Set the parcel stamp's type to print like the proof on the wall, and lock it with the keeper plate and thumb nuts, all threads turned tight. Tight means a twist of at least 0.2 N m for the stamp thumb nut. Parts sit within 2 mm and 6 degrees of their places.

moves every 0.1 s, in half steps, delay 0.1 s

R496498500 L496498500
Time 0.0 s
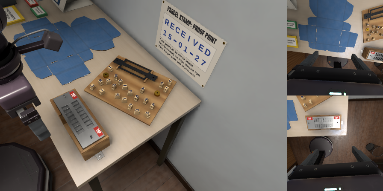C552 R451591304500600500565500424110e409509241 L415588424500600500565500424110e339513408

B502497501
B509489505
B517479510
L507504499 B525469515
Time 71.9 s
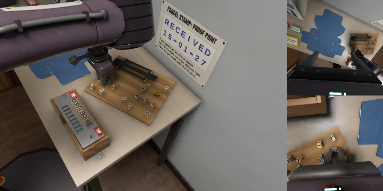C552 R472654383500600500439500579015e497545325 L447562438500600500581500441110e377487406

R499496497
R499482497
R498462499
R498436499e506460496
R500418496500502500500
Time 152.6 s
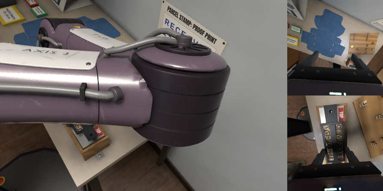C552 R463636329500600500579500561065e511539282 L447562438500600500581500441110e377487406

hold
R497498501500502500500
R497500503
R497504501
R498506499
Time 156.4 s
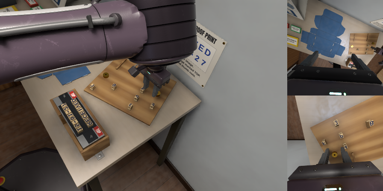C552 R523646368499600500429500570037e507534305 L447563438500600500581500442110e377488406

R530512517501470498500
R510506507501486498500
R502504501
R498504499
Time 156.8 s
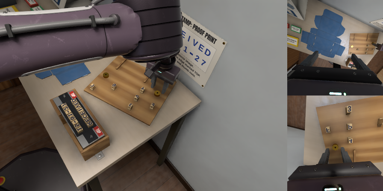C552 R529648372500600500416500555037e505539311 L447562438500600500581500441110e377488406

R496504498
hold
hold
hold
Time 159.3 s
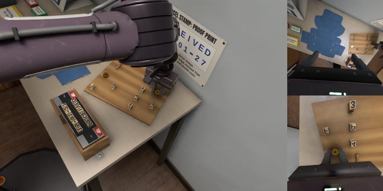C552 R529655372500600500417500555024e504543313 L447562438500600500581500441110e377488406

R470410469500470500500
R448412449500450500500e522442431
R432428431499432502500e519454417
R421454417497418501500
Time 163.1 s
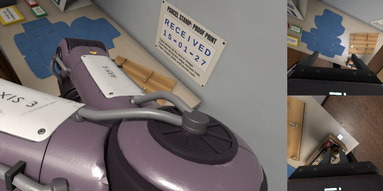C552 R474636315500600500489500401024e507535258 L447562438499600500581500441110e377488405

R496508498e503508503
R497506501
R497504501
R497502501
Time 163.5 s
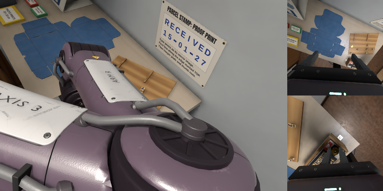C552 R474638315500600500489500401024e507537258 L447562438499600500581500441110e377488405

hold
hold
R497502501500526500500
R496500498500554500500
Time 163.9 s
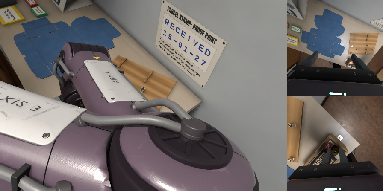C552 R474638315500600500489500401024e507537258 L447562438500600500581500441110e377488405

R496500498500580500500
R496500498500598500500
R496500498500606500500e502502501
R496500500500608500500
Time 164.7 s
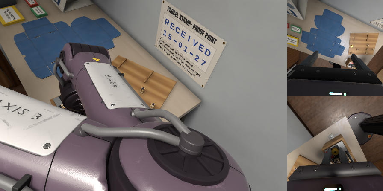C552 R474638315500600500400500492024e507539256 L447562438499600500581500441110e377488405

R496500500500608500500
R497500501500608500500
R497500501500608500500e501500507
R497500501500608500500
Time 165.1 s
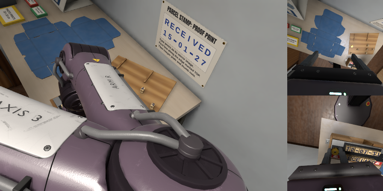C552 R473638315500600500420500560024e507540256 L447562438499600500581500441110e377488406

R497500501500608500500
R497500501500608500500
R497500501500608500500e502500505
R497500501500608500500
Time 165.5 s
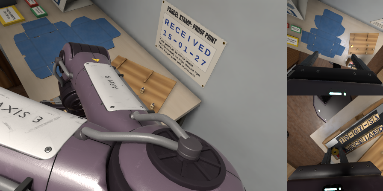C552 R473638315500600500499500600024e507541256 L447562438499600500581500441110e377488405

R499500502500608500500
R499500502500608500500
R500500500500608500500
R498500499500608500500e502496505
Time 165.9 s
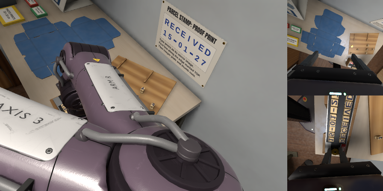C552 R473638316500600500573500568024e507541256 L447562438500600500581500441110e377488405

R498500499500608500500
R498500499500608500500
R498500499500608500500
R498500499500604500500
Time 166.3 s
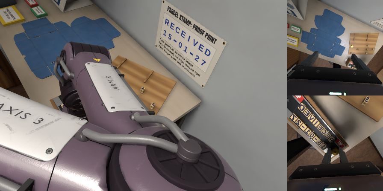C552 R474638316500600500600500493024e507541256 L447562438499600500581500441110e377488405

R498500499500588500500
R498500499500566500510
R498500499500536500507
hold
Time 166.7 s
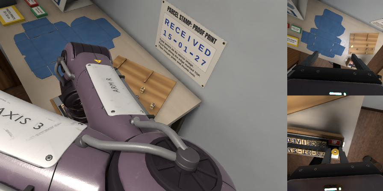C552 R474638316500600500574500433024e506542255 L447562438499600500581500441110e377488405

hold
hold
hold
R496498498500496500500
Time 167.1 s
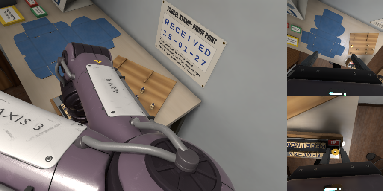C552 R474638316500600500571500430032e506542255 L447562438499600500581500441110e377488405

R496498498500474500500
R495498498500448500500e501496507
R496498498500422500500
R498498499500402500500
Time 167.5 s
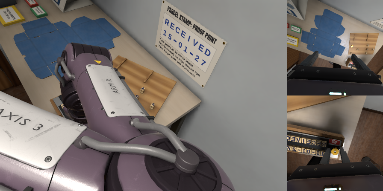C552 R474638315500600500580500440031e506542255 L447562438499600500581500441110e377488405

R498498499500394500500e501496507
R496500498501392498500
R496500500501392498500
R497498501500392500500e503494508
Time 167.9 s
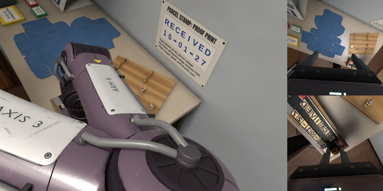C552 R474638315500600500598500520031e507541255 L447562438499600500581500441110e377488405

R498498499500392500500
R498498499500392500500
R496498498500392500500
R497498501501392498500e503496508
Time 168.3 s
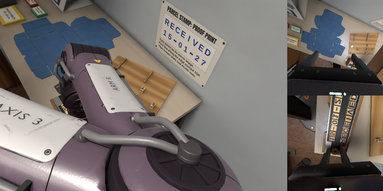C552 R474638315500600500552500585031e507541256 L447562438499600500581500441110e377488405

R498500499501392498500
R498498499500392500500
R496498498500392500500
R497500501500390500500e504492511
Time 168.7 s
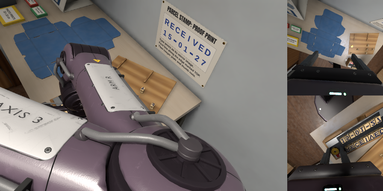C552 R474638315500600500473500596031e507540256 L447562438499600500581500441110e377488405

R497500501500392500500
R498498499501392498500
R498498499501392498500
R498498499500392500500
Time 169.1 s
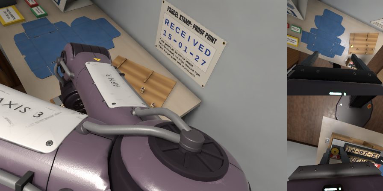C552 R474638315500600500416500554031e507539257 L447562438499600500581500441110e377488406

R496498498500392500500e504490506
R496498498500392500500
R497498501500392500500
R497500501500392500500
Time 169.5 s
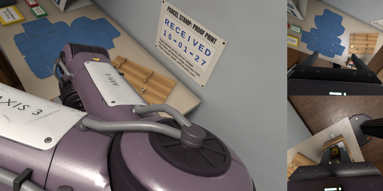C552 R473638315500600500406500465031e507538257 L447562438499600500581500441110e377488406

R498500499500392500500
R498498499500396500500
R498498499500412500500e502490510
R498498499501434498500
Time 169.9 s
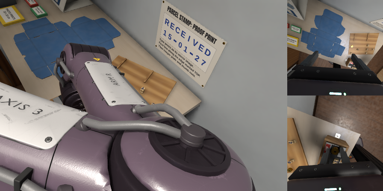C552 R474638315500600500461500408031e507538257 L447562438499600500581500441110e377488406

R497498501501464498500
R496498498500488500500
hold
R498500499500500500469
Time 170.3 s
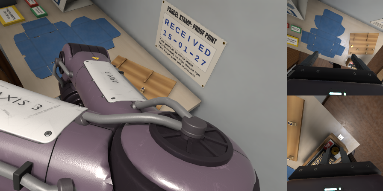C552 R473638315500600500492500400031e507537258 L447562438499600500581500441110e377488405

hold
hold
hold
hold
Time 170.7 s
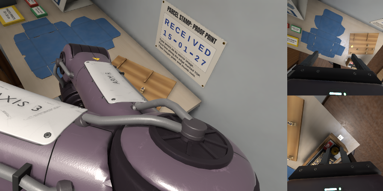C552 R474638315500600500492500400031e507537258 L447562438499600500581500441110e377488405

hold
hold
hold
R497498501500526500500
R497498501500556500500
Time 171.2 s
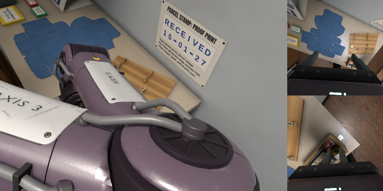C552 R474638315500600500489500401024e507537258 L447562438499600500581500441110e377488405

R497498501500580500500
R497498501500598500500
R496498500500606500500
R496498500500608500500e501498507
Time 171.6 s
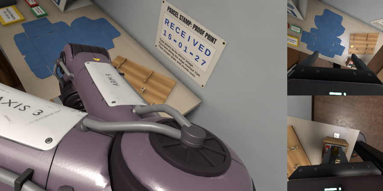C552 R474638315500600500431500427024e507538257 L447562437499600500581500441110e377488405

R497498501500608500500
R497498501500608500500
R498498499500608500500
R498498499500608500500
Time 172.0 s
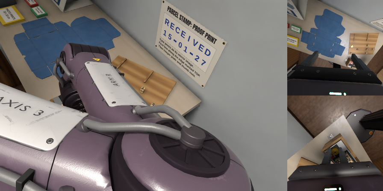C552 R474638315500600500400500501024e507539257 L447562438499600500581500441110e377488406

R496498500500608500500e503502503
R496498500500610500500
R497498501500608500500
R498498499500608500500e499502502
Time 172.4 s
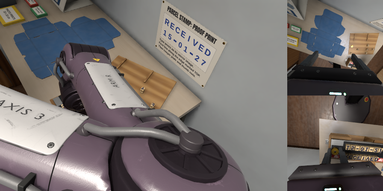C552 R474638315500600500433500574024e507540257 L447562438499600500581500441110e377488405

R498498499500608500500
R498498499500608500500
R498498499500608500500e503500499
R496498498500610500500
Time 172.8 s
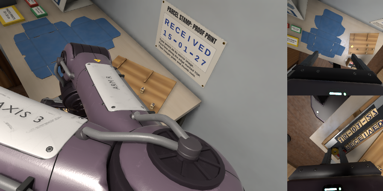C552 R474638315500600500509500600024e507541256 L447562438500600500581500442110e377488405

R496498498500608500500
R496498498500608500500
R498498499500608500500e500498504
R497498501500608500500
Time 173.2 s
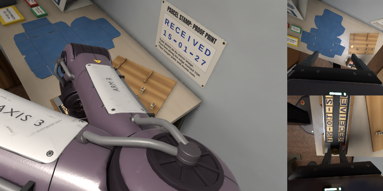C552 R474638315500600500579500561024e507541256 L447562438499600500581500441110e377488405

R497498501501608498500
R496498500500608500500
R497498501500608500500
R497498501500606500500e502500501
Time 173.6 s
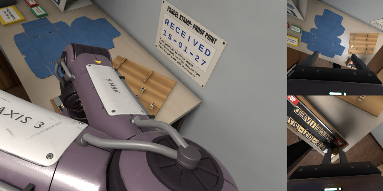C552 R474638315500600500599500483024e507542256 L447562437499600500581500441110e377488405

R497498501500588500500
R498498499500566500510
R498498499500536500508
R496498498500512500500
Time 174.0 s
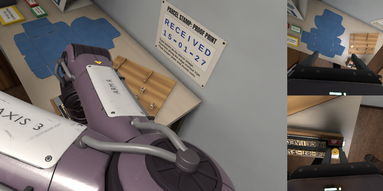C552 R474638315500600500575500433024e506542255 L447562438499600500581500441110e377488405

hold
R498498499500496500500
R498498499500474500500
R497498501501448498500
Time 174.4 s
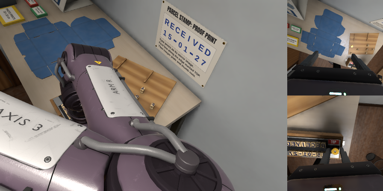C552 R474638315499600500572500430032e506542255 L447562438499600500581500442110e377488405

R496500500501422498500e504492511
R496500498500402500500
R498498499500394500500
R498498499498392499500
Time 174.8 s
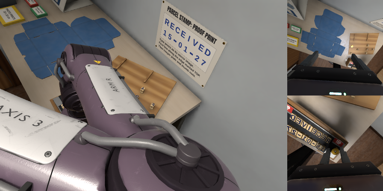C552 R473638315500600500599500489032e507541256 L447562438499600500581500441110e377488405

R498498499501390498500
R497498501500392500500
R497498501500392500500e501494512
R497498501500392500500
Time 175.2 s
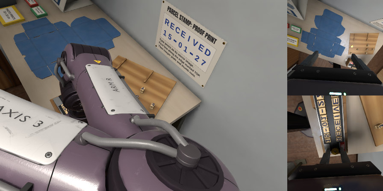C552 R474638315500600500582500557032e507541256 L447562438499600500581500441110e377488405

R498498499501392498500
R496500498501392498500
R496500498500392500500
R498498499500390500500e503490508
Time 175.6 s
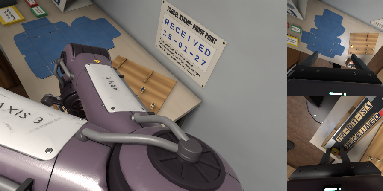C552 R473638315500600500503500600032e507541256 L447562438499600500581500441110e377488406

R498498499500390500500
R497498501500392500500
R497498501500392500500
R498498499501392498500
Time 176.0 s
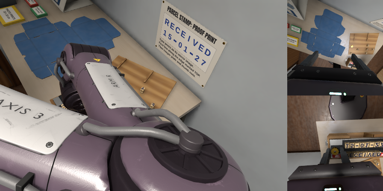C552 R473638315500600500428500570032e507540257 L447562438499600500581500441110e377488405

R496498498501392498500
R496500498500392500500e503492508
R498500499500392500500
R500498500500392500500
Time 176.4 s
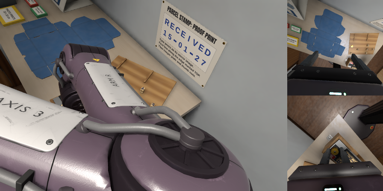C552 R473638315500600500400500505032e507539257 L447562438499600500581500441110e377488405

R498498499500392500500
R498498499500392500500
R496498498500392500500e502490510
R496498498500396500500
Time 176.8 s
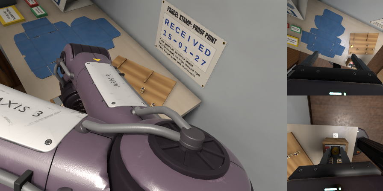C552 R474638315500600500436500423032e507539257 L447562438499600500581500441110e377488405

R497498501500412500500
R497500501500434500500
R498500499500464500500
R498498499
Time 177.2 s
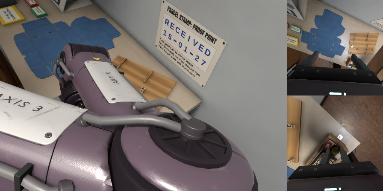C552 R474638315500600500490500401032e508537258 L447562438499600500581500441110e377488405

hold
R497498501501500498469
hold
hold
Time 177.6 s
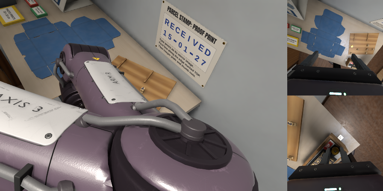C552 R474638315500600500492500400032e507537258 L447562438499600500581500441110e377488405

hold
hold
hold
R498498499500526500500
R498498499500554500500
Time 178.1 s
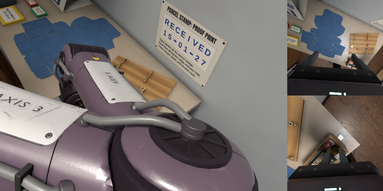C552 R474638315500600500489500401024e508537258 L447562438499600500581500441110e377488405

R498500499500580500500
R498500499500598500500e500500504
R498500499500606500500
R498500499500608500500
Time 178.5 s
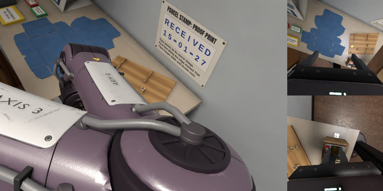C552 R474638315500600500432500427024e507538257 L447562438500600500581500442110e377488405

R496500498500610500500
R496500498500608500500e502500505
R496500498500608500500
R496500498500608500500
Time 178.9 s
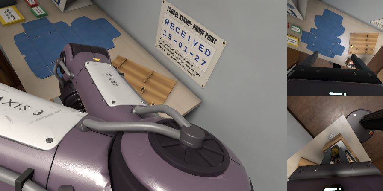C552 R474638315500600500400500501024e507539257 L447563438499600500581500441110e377488406

R496500498500608500500
R498500499500608500500
R498500499500608500500e500502504
R498500499500608500500
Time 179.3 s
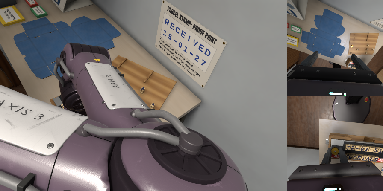C552 R474638315500600500433500574024e507540257 L447562438499600500581500441110e377488405

R498500499500608500500
R498500499500608500500e502502501
R498500499502610501500
R498500499500610500500
